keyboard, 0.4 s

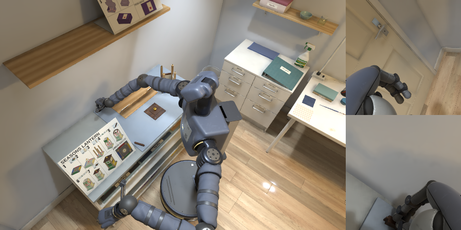R -520 1382 1102, -16 98 13, -75 -20 63, 0, tips 14 44 122, 24 52 126, 7 58 125, -10 42 56, -22 42 51. L -241 1097 234, 0 100 0, 98 0 20, 25, tips 15 -27 124, 24 -67 125, 7 -67 125, -10 -41 66, -22 -39 59. Base. Camera 1415, 3 79 61, 100 -4 0

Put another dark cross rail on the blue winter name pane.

R> d19 r1 s19
